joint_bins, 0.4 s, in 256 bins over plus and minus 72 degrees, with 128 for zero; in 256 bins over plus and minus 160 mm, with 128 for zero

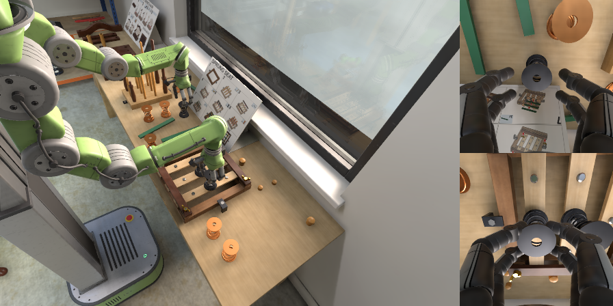R joints 2 -5 31 74 136 124 44, 481 -212 110, 0 0 -100, -2 100 0, 25, tips 19 -20 146, 18 21 146, -18 21 146, -18 -20 146. L joints 9 28 15 47 145 108 46, 598 281 104, 0 0 -100, -1 100 0, 62, tips 18 39 147, 18 -39 147, -18 -39 146, -18 39 146. Torso joints 820. Base. Camera 165 -698 911, 42 51 -75, 84 -54 9

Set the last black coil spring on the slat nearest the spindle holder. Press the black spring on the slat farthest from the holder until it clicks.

129 127 129 129 128 129 127 64 128 121 128 128 136 129 128 136 129 128 120 129 128 133 120 122 134 116 134 98 128 123 128 128 132 128 128 133 128 128 124 128 128 128 128 128
